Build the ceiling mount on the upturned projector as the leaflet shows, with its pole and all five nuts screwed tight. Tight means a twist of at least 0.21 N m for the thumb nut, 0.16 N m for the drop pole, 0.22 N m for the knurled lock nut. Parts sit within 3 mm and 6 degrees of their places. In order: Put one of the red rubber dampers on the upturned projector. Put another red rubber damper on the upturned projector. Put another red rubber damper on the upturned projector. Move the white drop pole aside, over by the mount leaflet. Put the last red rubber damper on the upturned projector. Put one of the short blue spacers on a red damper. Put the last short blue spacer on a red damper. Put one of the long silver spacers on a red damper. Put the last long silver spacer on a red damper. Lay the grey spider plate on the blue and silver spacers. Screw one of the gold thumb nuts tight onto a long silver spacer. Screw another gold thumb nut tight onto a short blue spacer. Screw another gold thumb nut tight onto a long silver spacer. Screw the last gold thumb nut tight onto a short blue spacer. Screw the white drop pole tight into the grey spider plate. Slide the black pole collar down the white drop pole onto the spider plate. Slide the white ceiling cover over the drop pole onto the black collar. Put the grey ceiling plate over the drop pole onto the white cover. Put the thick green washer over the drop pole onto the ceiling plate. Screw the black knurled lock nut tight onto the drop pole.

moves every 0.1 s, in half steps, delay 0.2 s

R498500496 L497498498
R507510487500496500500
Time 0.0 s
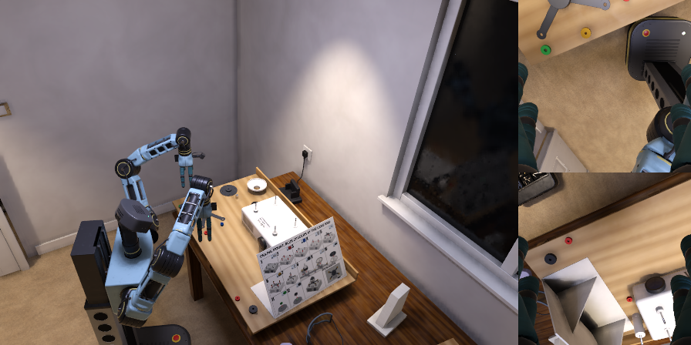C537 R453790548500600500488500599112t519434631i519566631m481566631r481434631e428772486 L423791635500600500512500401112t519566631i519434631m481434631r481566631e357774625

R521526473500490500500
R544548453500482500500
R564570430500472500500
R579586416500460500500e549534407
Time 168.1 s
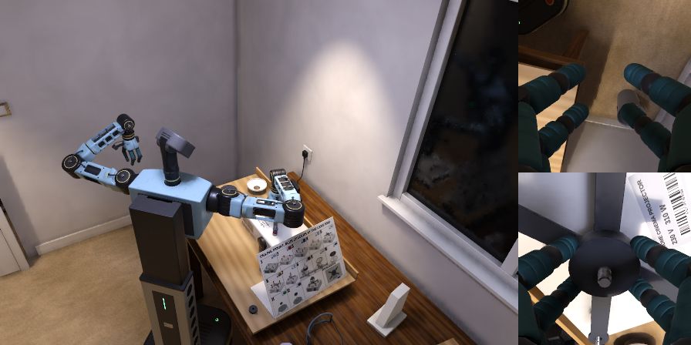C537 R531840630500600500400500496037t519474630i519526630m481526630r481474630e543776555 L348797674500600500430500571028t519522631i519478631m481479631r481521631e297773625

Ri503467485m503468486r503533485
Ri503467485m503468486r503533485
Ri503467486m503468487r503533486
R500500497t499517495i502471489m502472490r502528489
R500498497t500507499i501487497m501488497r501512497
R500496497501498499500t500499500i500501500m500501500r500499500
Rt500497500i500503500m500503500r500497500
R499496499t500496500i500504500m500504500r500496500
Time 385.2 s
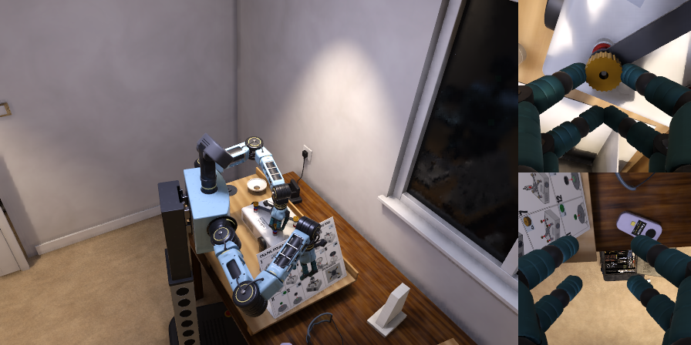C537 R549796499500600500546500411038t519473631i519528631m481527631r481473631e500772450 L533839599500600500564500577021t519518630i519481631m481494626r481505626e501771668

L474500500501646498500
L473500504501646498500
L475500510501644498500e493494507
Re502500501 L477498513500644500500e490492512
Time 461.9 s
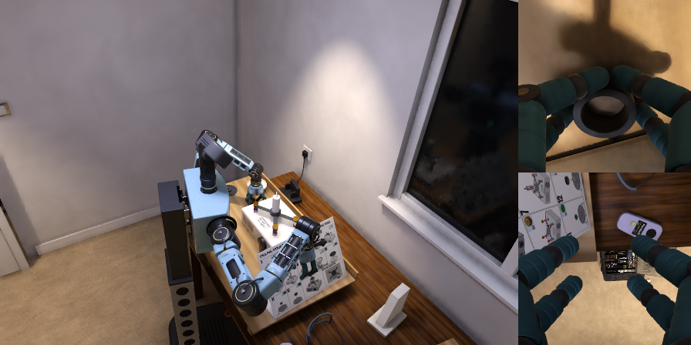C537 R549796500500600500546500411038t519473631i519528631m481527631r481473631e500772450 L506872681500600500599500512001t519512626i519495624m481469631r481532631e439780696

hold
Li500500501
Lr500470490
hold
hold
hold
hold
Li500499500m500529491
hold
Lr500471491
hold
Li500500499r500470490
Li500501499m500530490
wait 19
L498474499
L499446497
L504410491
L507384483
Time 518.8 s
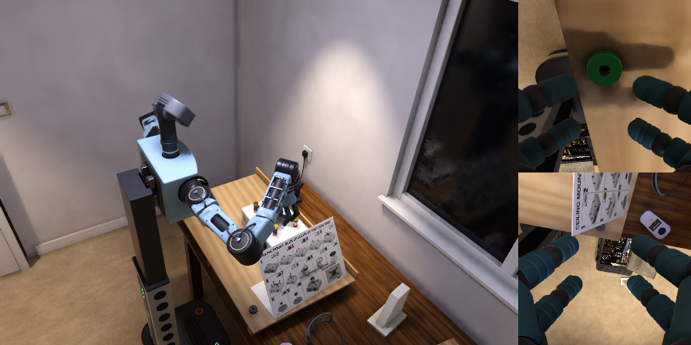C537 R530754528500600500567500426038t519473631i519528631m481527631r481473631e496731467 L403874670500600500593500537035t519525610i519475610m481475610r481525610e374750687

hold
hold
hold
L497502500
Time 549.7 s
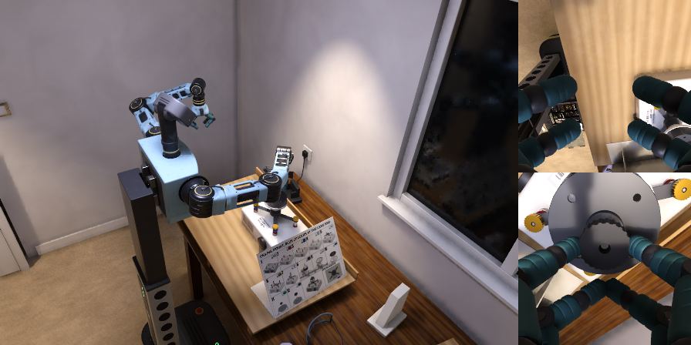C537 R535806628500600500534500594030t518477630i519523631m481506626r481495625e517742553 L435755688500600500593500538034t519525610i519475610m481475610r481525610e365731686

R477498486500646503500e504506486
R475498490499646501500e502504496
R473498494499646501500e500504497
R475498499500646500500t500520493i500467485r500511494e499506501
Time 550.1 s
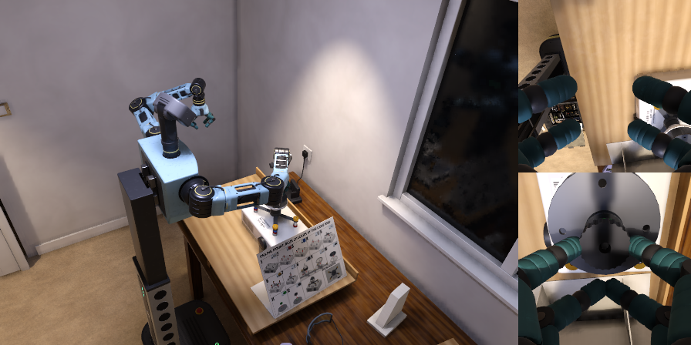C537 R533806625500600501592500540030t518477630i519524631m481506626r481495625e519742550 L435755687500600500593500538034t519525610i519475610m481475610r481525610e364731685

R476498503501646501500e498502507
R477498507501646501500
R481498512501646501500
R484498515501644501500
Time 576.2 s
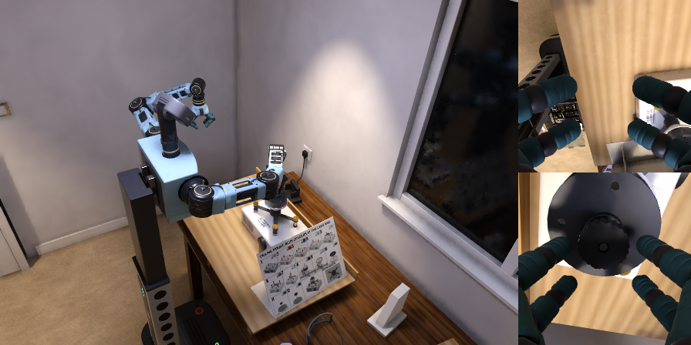C537 R527807633500600500436500423048t518468631i519532631m481531631r481468631e515742557 L435755688500600500593500538034t519525610i519475610m481475610r481525610e365731686

R498498494500478500500
hold
hold
hold
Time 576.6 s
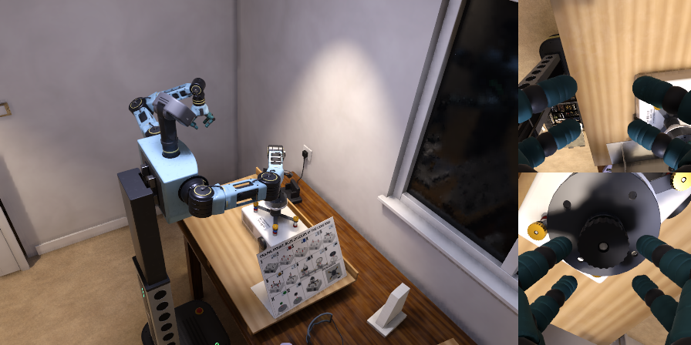C537 R526807631500600500465500407048t518468631i519532631m481531631r481468631e516741556 L435755688500600500593500538034t519525610i519475610m481475610r481525610e365731686

hold
R499500496500502500500t500512501i500488500m500488500r500512500
R499500496500504500500
Rt500511500i500488500m500489500r500512500
R497498497500510500500t500505497i500491497m500492497r500508497
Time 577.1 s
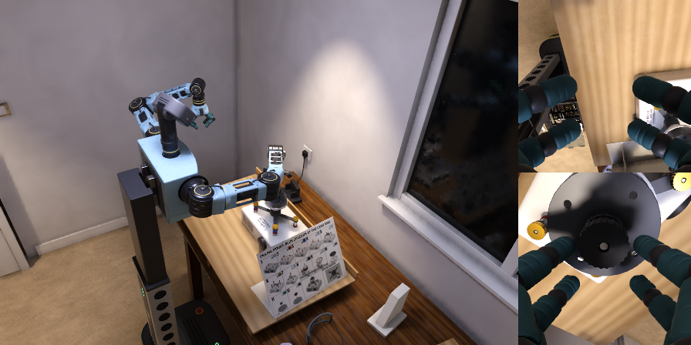C537 R526807631500600500465500406037t518474631i519527631m481526631r481473632e516741556 L435755688500600500593500538034t519525610i519475610m481475610r481525610e365731686

R501500501500546500500t500514494i500477491m500482492r500519491
R507500507501586501500t500522490i500467484m500473486r500527485
R511498512500618500500t501523491i500467484r500523487e486500523
R515498511500634500500t501526490i500464482m500483491r500517491e486502523
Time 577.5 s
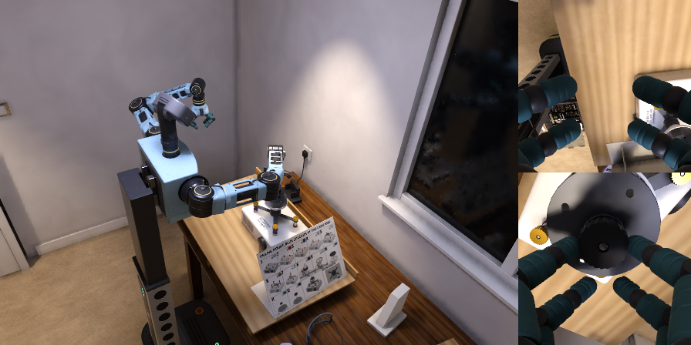C537 R526807632500600500452500412032t518475631i519523631m481511627r481490627e516741556 L435755688500600500593500538034t519525610i519475610m481475610r481525610e365731686

R517498507500640500500e489498521
R521498503500644500500
R521498497500644500500
R520498493500644500500
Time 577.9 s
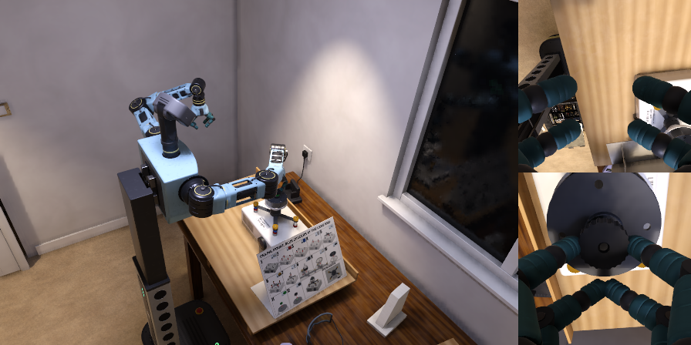C537 R529807634499600500406499467030t519476630i519523631m481506625r481495625e514742559 L435755688500600500593500538034t519525610i519475610m481475610r481525610e365731686

R519498488499644499500
R518498484499644499500t500524491m500485491r500515491e500498497
R515498481500644500500e505496493
R511498477500644500500i500465483m500485492r500514492
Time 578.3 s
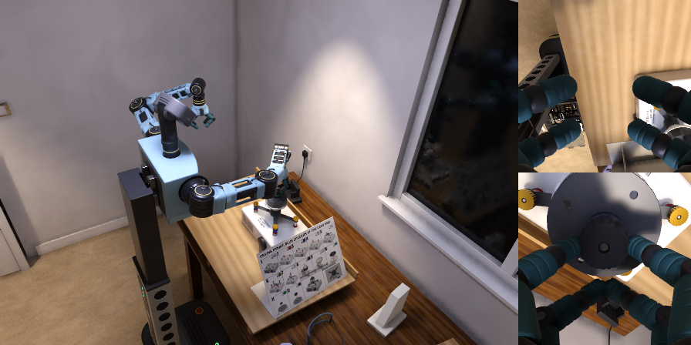C537 R533807634499600500411499545030t519476630i519523631m481506625r481495625e513743560 L435755688500600500593500538034t519525610i519475610m481475610r481525610e365731686

R509498474500644500500
R504498472500644500500
R499498472500642500500e513500478
R493498471500642500500e513498475
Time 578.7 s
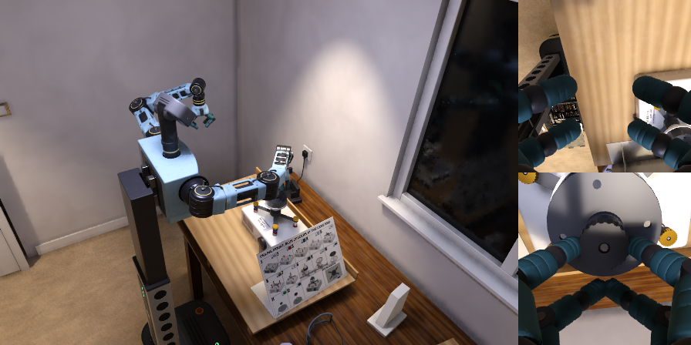C537 R535807631500600500471500596030t519476630i519523631m481506626r481495625e515742557 L435755688500600500593500538034t519525610i519475610m481475610r481525610e365731686

R489498472499644501500t500523492i500466483m500486492r500513492e510500478
R484498476499644501500e508500482
R481498479500644503500e508502482
R478498482500644500500t500521492i501466484m500487493r500512493e507502483
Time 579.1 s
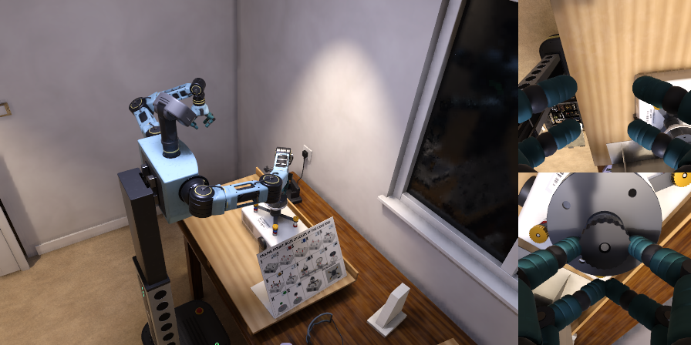C537 R535807627500600500549500587030t518477630i519524631m481506626r481495625e517742553 L435755688500600500593500538034t519525610i519475610m481475610r481525610e364731686

R477498486500644500500e505504490
R476498492499636501500t500520493i501467485m500488494r500511494e500504492
R482498495501598501500i501467485
R488498495501556501500
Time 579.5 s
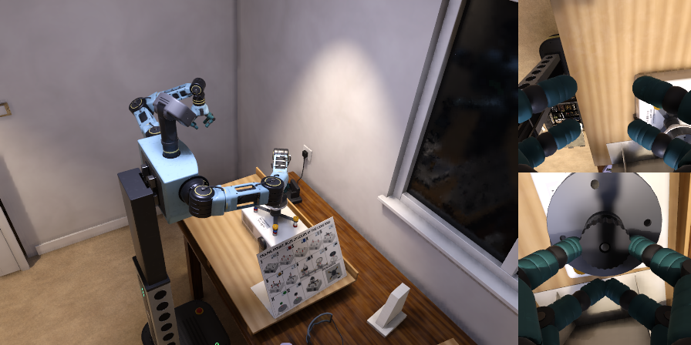C537 R532807625500600500597500525030t518477630i519524631m481506626r481495625e519742550 L435755688500600500593500538034t519525610i519475610m481475610r481525610e365731686

Ri501468485
hold
hold
hold
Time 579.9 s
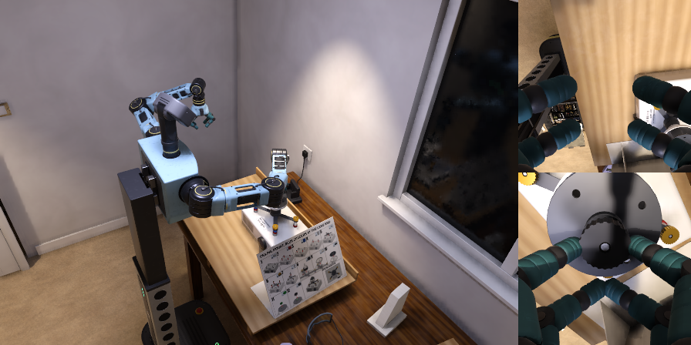C537 R530807625500600500600500492030t518477630i519524631m481506626r481495625e519743549 L435755688500600500593500538034t519525610i519475610m481475610r481525610e365731686

R495498497500524500500
R490498498500548500500
R487498498500566500500
R487498501500572500500
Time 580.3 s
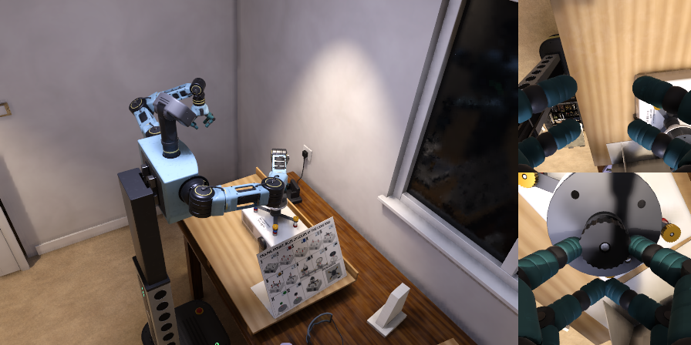C537 R530807625500600500599500485030t518477630i519524631m481506626r481495625e519743549 L435755688500600500593500538034t519525610i519475610m481475610r481525610e365731686

R487498501500574500500e497500508
R489498502500574500500e497496508
R489498502501574501500
R490498504501570501500
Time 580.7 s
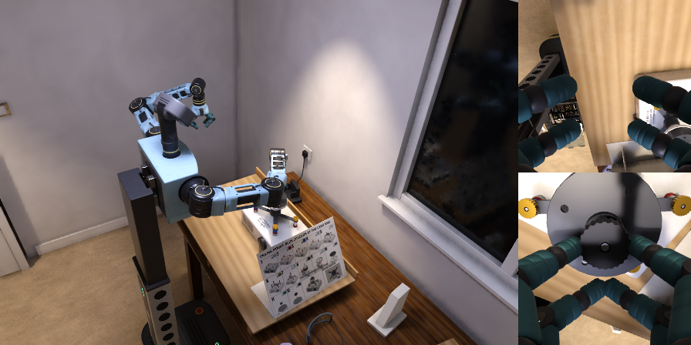C537 R528807626500600500585500448030t518477630i519524631m481506626r481495625e519744549 L435755688500600500593500538034t519525610i519475610m481475610r481525610e365731686

R491498502501552501500
R494498500500530500500
hold
hold
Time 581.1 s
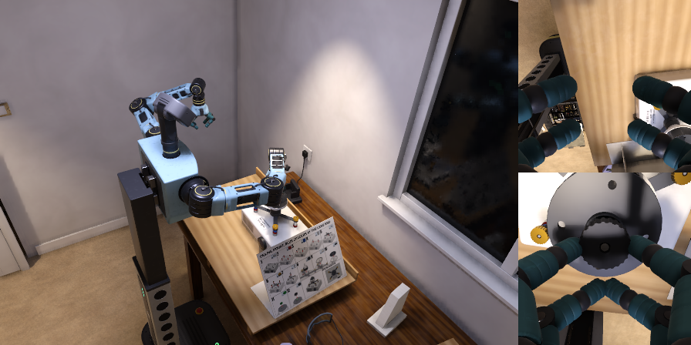C537 R527807627500600500562500422030t518477630i519524631m481506626r481495625e518743550 L435755688500600500593500538034t519525610i519475610m481475610r481525610e365731686

hold
hold
R497498497500516500500
R494498500500532500500
R494498502500544500500
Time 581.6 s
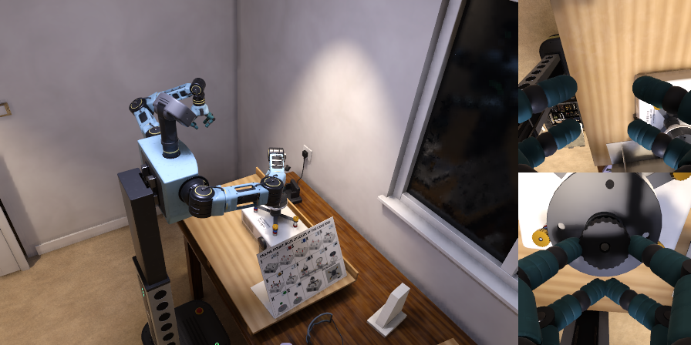C537 R527807627500600500560500420030t518477630i519524631m481506626r481495625e518744551 L435755688500600500593500538034t519525610i519475610m481475610r481525610e365731686

R494498502500546500500
R496498501501534501500
hold
hold
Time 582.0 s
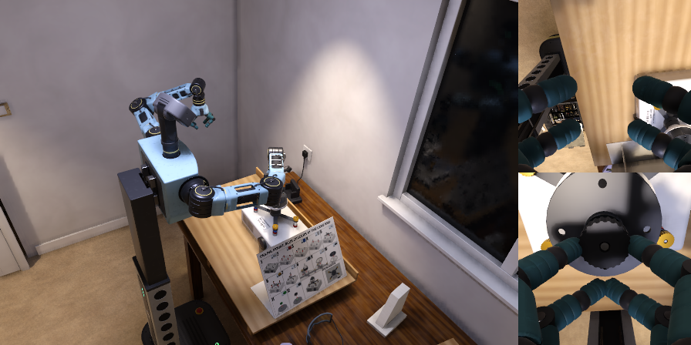C537 R526807628500600500542500409030t517477630i519523631m481506626r481495625e518744552 L435755688500600500593500538034t519525610i519475610m481475610r481525610e365731686

Rt501519494m500489494
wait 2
Rt501510497i500483494m500494497r500505497
Rt500500499i500501500m500499500r500499500
Rt500498500i500502500m500502500r500498500
Rt500496500i500504500m500504500r500497500
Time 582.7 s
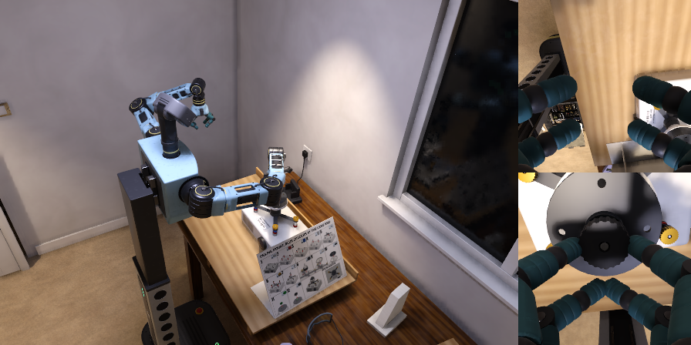C537 R526807628499600500537500407031t518477631i519524631m481506626r481494625e517744552 L435755688500600500593500538034t519525610i519475610m481475610r481525610e365731686

Rt500490501i500509500m500518503r500484503
R500498497500502500500t501490500i500510500m500520504r500480504
Rt501496500i500504500m500519503r500481504
Rm500512502r500488502
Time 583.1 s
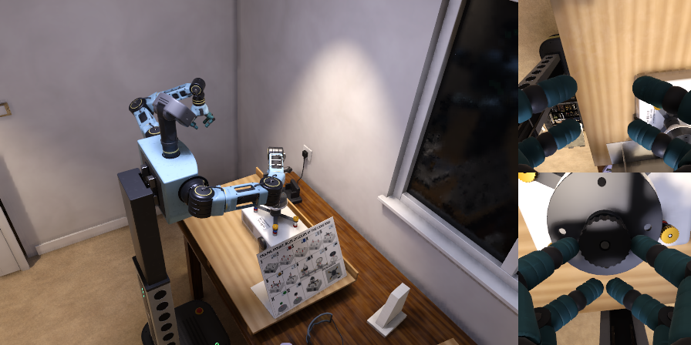C537 R526807628499600500537501407041t517471631i519529631m481512627r481489627e517744552 L435755688500600500593500538034t519525610i519475610m481475610r481525610e365731686

R499498496m500507501r500493501
Rm500504501r500496501
Rr500497501
hold
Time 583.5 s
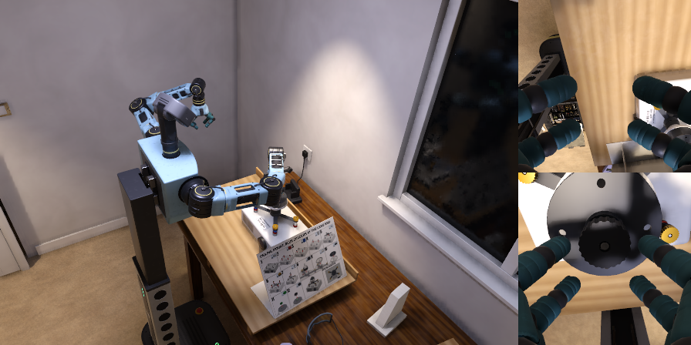C537 R526807628499600500536500407050t518467631i519533631m481530631r481470630e517744552 L435755688500600500593500538034t519525610i519475610m481475610r481525610e365731686

hold
Rt500488500i500512500m500513500r500488500
Rt500476500i500524500m500525500r500476500
Rt500469500i500531500m500532500r500469500
Rr500476499
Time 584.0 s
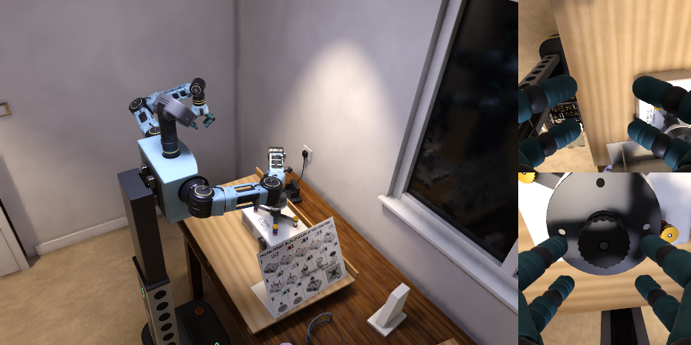C537 R526807628499600500536500407061t518461631i519538631m481538631r481462632e517744552 L435755688500600500593500538034t519525610i519475610m481475610r481525610e365731686

hold
hold
hold
hold
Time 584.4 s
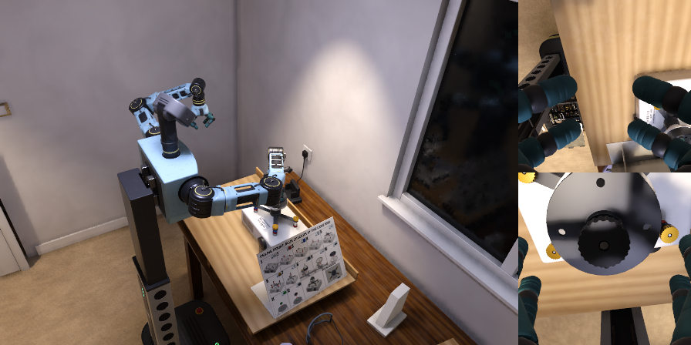C537 R526807628499600500536500407112t518434631i519565631m481566631r481435631e517744552 L435755688500600500593500538034t519525610i519475610m481475610r481525610e365731686

R504500499501500499500
R515498502500500497500
R522502504
R525508507
R521518505
R513528502
